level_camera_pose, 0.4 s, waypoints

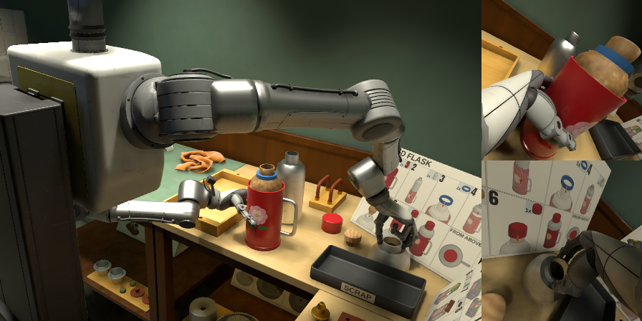R 466 677 1057, 0 100 0, 98 0 -21, 49, tips 13 18 134, 26 83 136, 7 83 135, -11 47 60. L 93 651 1158, 82 34 -46, -49 0 -87, 104, tips 9 11 132, 25 -111 134, 7 -111 135, -11 -109 132. Base. Camera 752, 1 38 92, 100 -3 0
R617669514500600500598500479049t500500500i500500500m500500500r500500500 L523663540582534454451500413104t500500500i500500500m500500500r500500500 B500500500

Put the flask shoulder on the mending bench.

R617669514500600500598500478053t500498499i500503500m500503501r500499500 L523663539582534454451500413091t498459500i498539503m498520500r501510502
